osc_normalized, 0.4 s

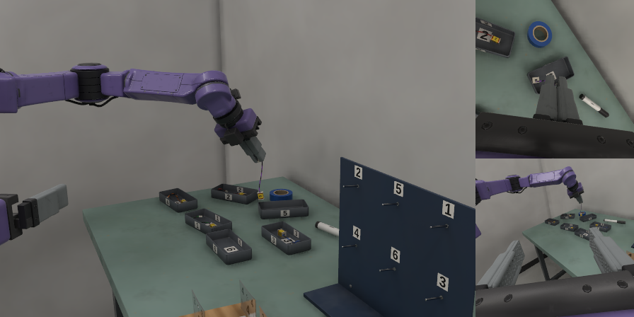R 507 -88 281, -15 99 -7, 99 15 3, 94. L 575 605 156, 34 47 -81, 94 -12 32, 5. Camera 1020 -601 510, -37 89 -27, 93 37 -3

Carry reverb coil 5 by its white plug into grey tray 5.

[0.000, 0.000, 0.000, 0.000, 0.000, 0.000, -1.00, 0.034, 0.020, -0.050, 0.000, 0.000, 0.000, 1.00]
